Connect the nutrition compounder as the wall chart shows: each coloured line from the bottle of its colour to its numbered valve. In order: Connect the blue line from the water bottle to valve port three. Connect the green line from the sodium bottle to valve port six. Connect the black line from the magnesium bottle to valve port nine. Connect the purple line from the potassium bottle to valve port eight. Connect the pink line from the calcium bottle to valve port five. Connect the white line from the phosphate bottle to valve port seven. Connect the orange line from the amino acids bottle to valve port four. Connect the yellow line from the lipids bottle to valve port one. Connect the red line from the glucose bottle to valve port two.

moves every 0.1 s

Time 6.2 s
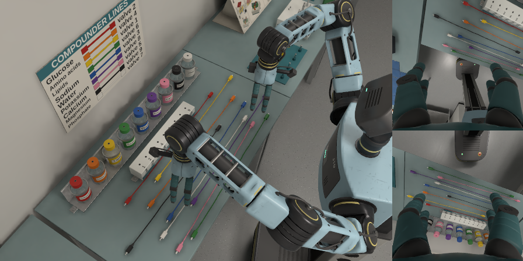C556 R557731445500600500479500402112t519434631i519566631m481566631r481434631e616690492 L496723362500600500521500598112t519566631i519434631m481434631r481566631e556688319

R501500499 L501500499
hold
hold
hold
L502499500
hold
hold
hold
R501499500
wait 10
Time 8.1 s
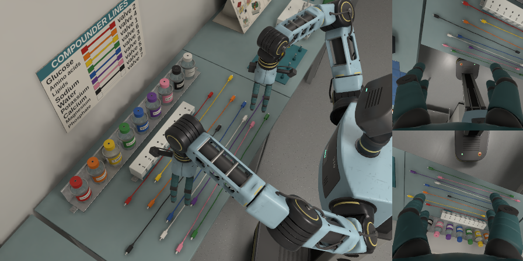C556 R557731446500600500479500402112t519434631i519566631m481566631r481434631e616690492 L496723363500600500521500598112t519566631i519434631m481434631r481566631e556688319

B502501495
B508504482
B517508465
B524511450
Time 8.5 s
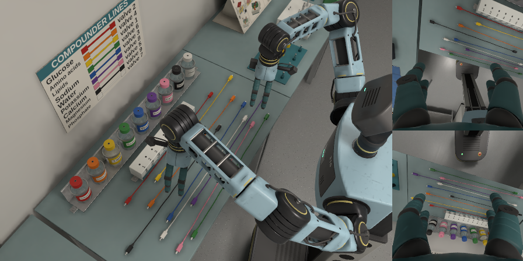C556 R558731449500600500473500404112t519434631i519566631m481566631r481434631e618690492 L493723369500600500527500596112t519566631i519434631m481434631r481566631e549689322

B528513439
B530514435
B530514436
B527512443
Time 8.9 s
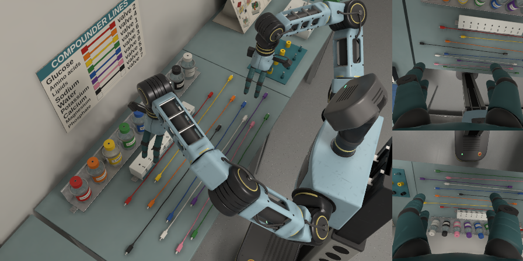C556 R557731461500600500454500411112t519434631i519566631m481566631r481434631e626690491 L477723397500600500546500589112t519566631i519434631m481434631r481566631e526688337

B521510454
B514507470
B506503487
hold
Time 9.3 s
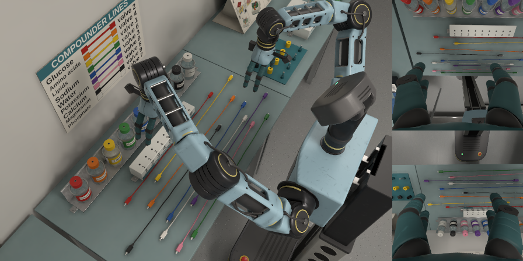C556 R558731466500600500447500415112t519434631i519566631m481566631r481434631e630690490 L473723408500600500553500585112t519566631i519434631m481434631r481566631e515688346

hold
hold
L499501500
hold
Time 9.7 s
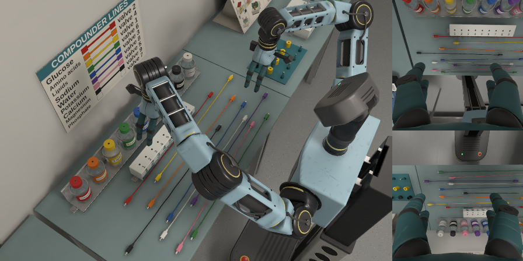C556 R559731466500600500447500415112t519434631i519566631m481566631r481434631e630690490 L474723408500600500553500585112t519566631i519434631m481434631r481566631e515688347

hold
hold
hold
R501502499 L502502499
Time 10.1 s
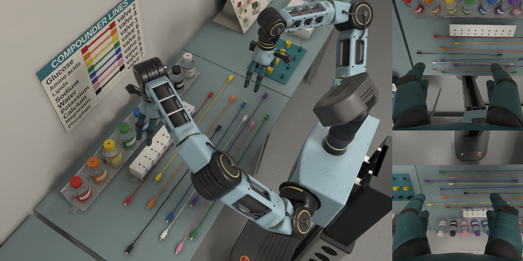C556 R558731466500600500447500415112t519434631i519566631m481566631r481434631e630690490 L473723408500600500553500585112t519566631i519434631m481434631r481566631e515688346

R500509499e498509500 L501509499e499510502
R500518500e498518500 L500518499e499519502
R501524499e499525500 L500524499e500526502
R501524499e499526499 L501524499e500527503
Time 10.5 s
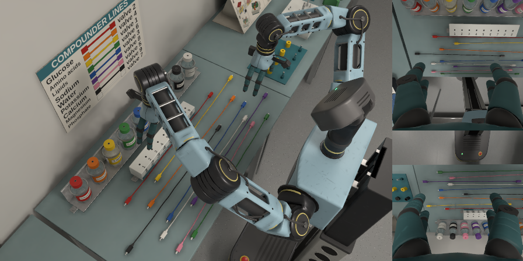C556 R558737466500600500447500415112t519434631i519566631m481566631r481434631e630694490 L473730408500600500553500585112t519566631i519434631m481434631r481566631e515693346

R501518499e499520499 L501518499e500521503
hold
L501503499
hold
hold
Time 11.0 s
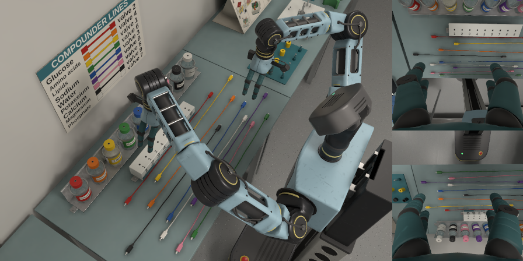C556 R558741466500600500447500415112t519434631i519566631m481566631r481434631e630699490 L473733408500600500553500585112t519566631i519434631m481434631r481566631e515698347

hold
R501500499
L503501501502500499500
L507504506505499496500
L512508513509498492500
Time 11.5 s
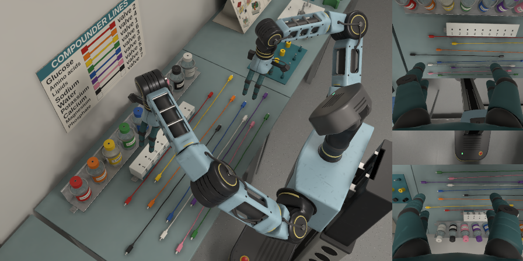C556 R558741466500600500447500415112t519434631i519566631m481566631r481434631e630699490 L475734409503600503552496585112t519566631i519434631m481434631r481566631e515699346

L518510521514496486500
L524510528519493481500e490511492
L531506534524490475500e488514488
L536499538527487468500e487516485
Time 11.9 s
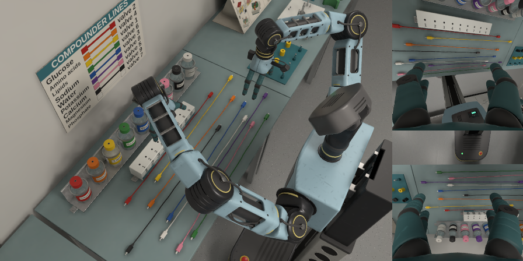C556 R558741466500600500447500415112t519434631i519566631m481566631r481434631e630699490 L484737420524593527540465585112t519566631i519434631m481434631r481566631e512702343

L540487540530483460500e483521482
L539473539530479452500e483524478
L533456535529475443500e483528475
L521441527527473434500e484530472
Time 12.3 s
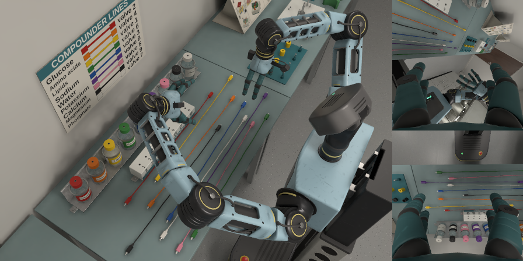C556 R558741466500600500447500415112t519434631i519566631m481566631r481434631e630699490 L497726435556553564487429570112t519566631i519434631m481434631r481566631e506709336

L504429516523472425500
L482424503519473417500
L459427489515476409500
L437439478510479402500
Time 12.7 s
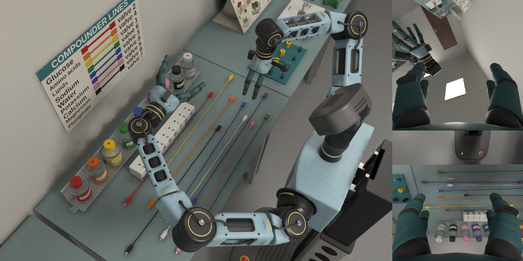C556 R558741466500600500447500415112t519434631i519566631m481566631r481434631e630699490 L490699437546480586413472540112t519566631i519434631m481434631r481566631e502720325

L432461481501483400500
L447486498491487407500
L470506515484490418500e502505490
L488519525480489429500e501498499
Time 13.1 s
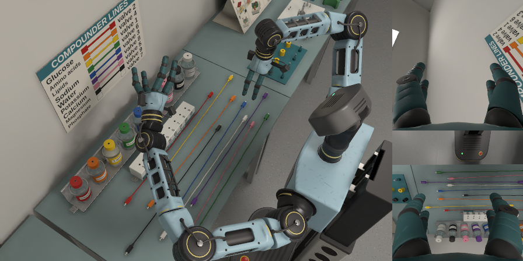C556 R558741466500600500447500415112t519434631i519566631m481566631r481434631e630699490 L471694437496467594431569522112t519566631i519434631m481434631r481566631e502727316

L497529525479484440500e500494505
L501534517479479449500e500490509
L500540503478475456500
L496545485477472461500
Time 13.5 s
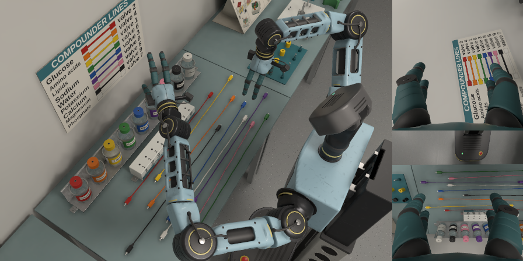C556 R558741466500600500447500415112t519434631i519566631m481566631r481434631e630699490 L470705443466498594478597494112t519566631i519434631m481434631r481566631e503724318

L493550467476470465500e503493498
L489563450473469465500e502500494
L488582436470470461500e500510490
L493597426467472457500e499517488
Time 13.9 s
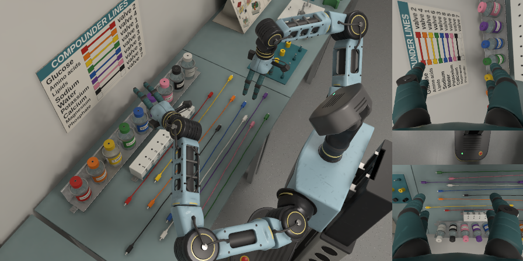C556 R558741466500600500447500415112t519434631i519566631m481566631r481434631e630699490 L466727428445543572527590466112t519566631i519434631m481434631r481566631e504724315

L505599421465476456500e499521487
L518589421466481458500e500521488
L528572425468486462500e501519488
L533555432470489467500e501517490
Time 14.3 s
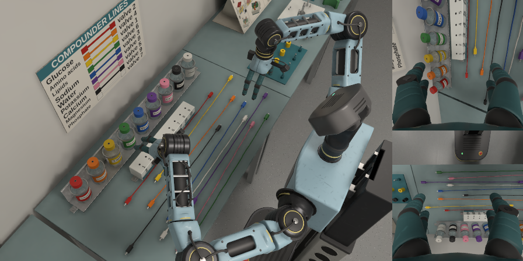C556 R558741466500600500447500415112t519434631i519566631m481566631r481434631e630700490 L471763397469590530576542451112t519566631i519434631m481434631r481566631e504732309

L533540441474492471500e500514495
L530529451478495476500
L524519461482497480500
L518512472487499486500
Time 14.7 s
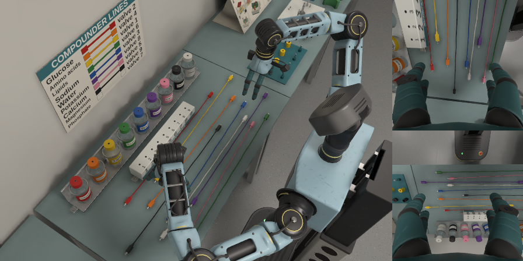C556 R558741466500600500447500415112t519434631i519566631m481566631r481434631e630700490 L481772382492599507586511449112t519566631i519434631m481434631r481566631e505736306

L512506483492499491500
hold
hold
L501500499
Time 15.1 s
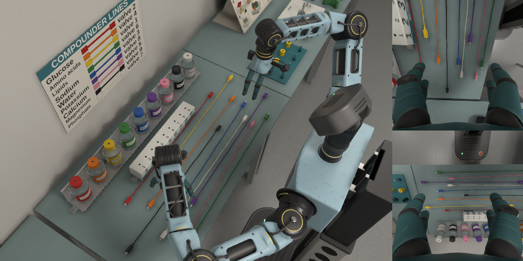C556 R558741466500600500447500415112t519434631i519566631m481566631r481434631e630699490 L484774377500600501587500450112t519566631i519434631m481434631r481566631e505737305

L501500499499500500500
hold
hold
R502501498499499500500
R502502495495497501500e502501501 L501499500
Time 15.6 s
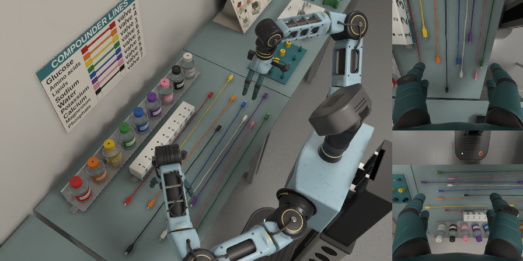C556 R558741466500600500448500415112t519434631i519566631m481566631r481434631e630700490 L484774377500600500587500450112t519566631i519434631m481434631r481566631e505737306

R502504491490494502500e505501501
R502506486485491503500e509502501
R501506481480488506500e512503501
R499504476474486510500e516504502
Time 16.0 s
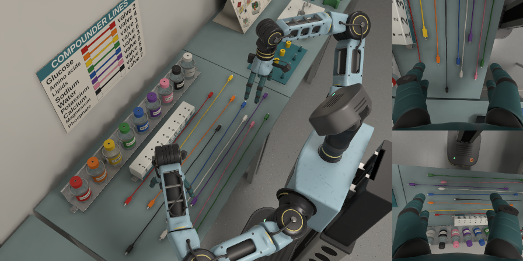C556 R558743462499599487455488412112t519434631i519566631m481566631r481434631e633700490 L483774377500600500587500450112t519566631i519434631m481434631r481566631e505737306

R496499473469485515500e520506502
R492493471465486521500e523508503
R487484473462489528500e525511503
R480475480460495536500e528514504
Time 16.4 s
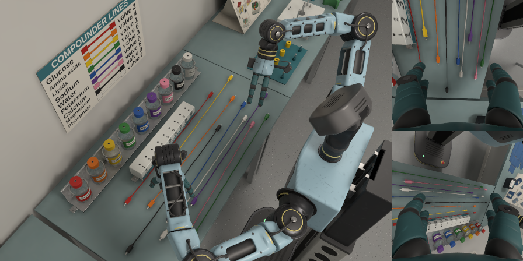C556 R556742451486586451476449417112t519434631i519566631m481566631r481434631e640702491 L484774377500600500587500450112t519566631i519434631m481434631r481566631e505736306

R472466493461503542500e529517504
R466460511463514546500e530521504
R462460534467526547500e530526505
R462469558473537543500e529529505
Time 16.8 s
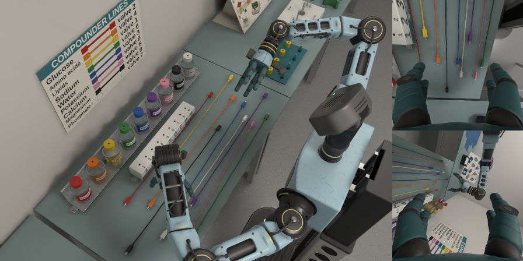C556 R543727451445532423513412454112t519434631i519566631m481566631r481434631e650709492 L484774377500600500587500450112t519566631i519434631m481434631r481566631e505737306

R466489580479547533500e527532505
R473518593484553519500e524535506
R484554592488554501500e521538506
R497592576491548482500e517539506
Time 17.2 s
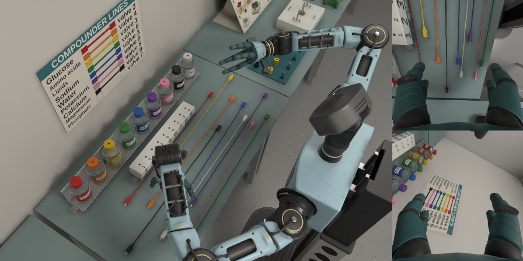C556 R531729481406496465517408464112t519434631i519566631m481566631r481434631e659720494 L484774377500600500587500450112t519566631i519434631m481434631r481566631e505737306

R511622548491536464500e512545507
R519627521484522454500e506551509
R518601507474514455500e498552511
R511567503468513461500e487547513
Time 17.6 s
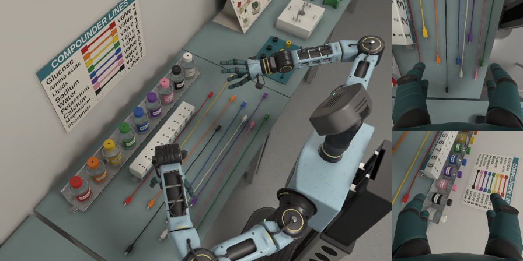C556 R534765496405530495471407479112t519434631i519566631m481566631r481434631e662736496 L484774377500600500587500450112t519566631i519434631m481434631r481566631e505737306

R504541501468514465500e477541515
R501528496471514466500e469535516
R502520490475512466500e462524516
R504513485481510466500e458513515
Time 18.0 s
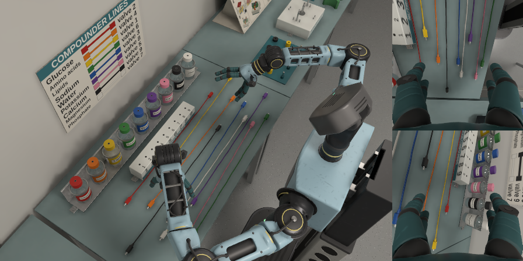C556 R536783495428568489431431523112t519434631i519566631m481566631r481434631e653748501 L484774377500600500587500450112t519566631i519434631m481434631r481566631e505736306

R507506484486508467500e456504513
R510499485492508467500e455497511
R513494488496508468500e457491509
R515489492501508470500e460485507
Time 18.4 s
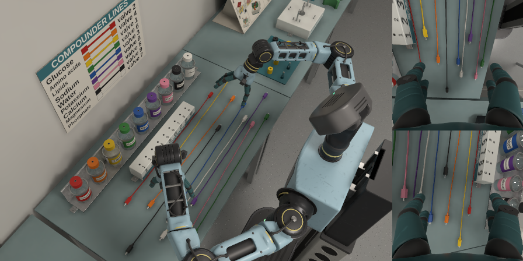C556 R540784490458589484414466538112t519434631i519566631m481566631r481434631e639748505 L484774377500600500587500450112t519566631i519434631m481434631r481566631e505736306

R517485496504508473500e465482504 Le499501502
R517482499506507476500e470480501
R516482501507507479500e474479500
R515482502508506482500e477481499
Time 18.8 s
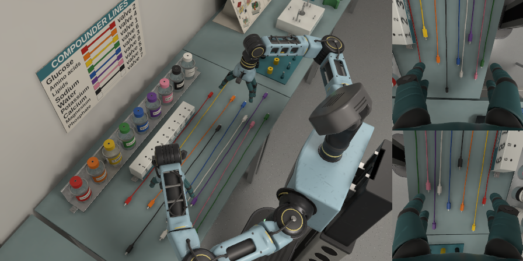C556 R546779489485599491411491544112t519434631i519566631m481566631r481434631e628741506 L484774377500600500587500450112t519566631i519434631m481434631r481566631e505737306

R512484502507506486500e484486499
R510487502506504490500e488490499
R507492502504503494500e493493499
R504495501
